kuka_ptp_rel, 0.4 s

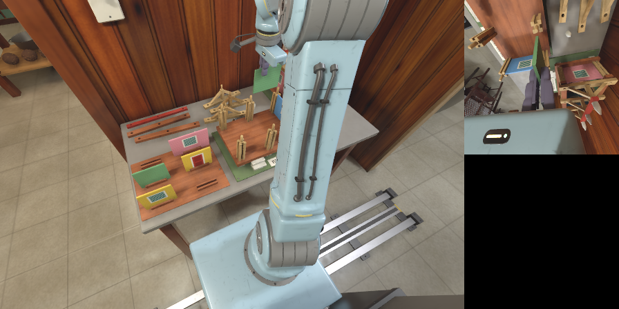R joints 22 18 0 94 -22 80 45, 503 -183 238, 0 0 -100, 100 0 0, 4. Torso joints 421. Base. Camera 6 154 610, 53 -24 -81, -42 -91 0

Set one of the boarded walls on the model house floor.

PTP_REL {A1 -0.04, A2 1.11, A3 -0.15, A4 2.70, A5 1.74, A6 -4.75, A7 1.53}
GRIP(0.0)
